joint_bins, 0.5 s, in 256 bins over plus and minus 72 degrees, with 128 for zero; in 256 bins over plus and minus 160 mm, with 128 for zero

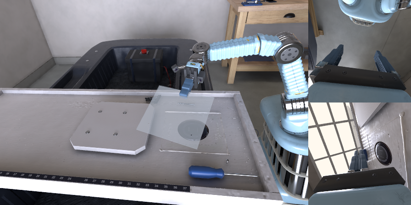R joints 9 10 -83 78 -97 -69 -5, 321 -752 894, 89 -31 -32, -31 8 -95, 2. L joints -69 22 -19 60 -6 115 49, 311 -32 962, 0 0 -100, 0 100 0, 94. Torso joints 242. Camera 925 -758 1298, -80 -14 -59, -13 99 -7

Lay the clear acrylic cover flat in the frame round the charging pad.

163 140 144 113 137 86 124 0 128 128 128 128 128 128 128 255 128
